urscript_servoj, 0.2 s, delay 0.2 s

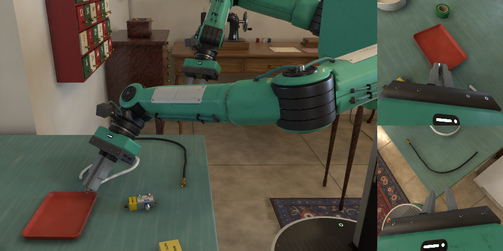R joints 109 43 -120 119 77 -35 -153, 586 -90 117, 34 49 -80, 81 -58 -1, 24. L joints 81 24 -94 65 -141 77 93, 855 258 44, 53 46 -71, 65 -76 0, 9. Torso joints 569. Camera 731 940 453, -12 -92 -38, -99 13 0
servoj([1.9102, 0.7589, -2.0884, 2.0705, 1.3515, -0.6053, -2.6638]) # right
rq_move(200) # right
servoj([1.4180, 0.4111, -1.6381, 1.1340, -2.4562, 1.3508, 1.6211]) # left
rq_move(234) # left
set_torso([0.569])

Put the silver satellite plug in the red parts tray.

servoj([1.4187, 0.3690, -1.5994, 0.8894, -2.3641, 1.1358, 1.3420]) # left
rq_move(255) # left
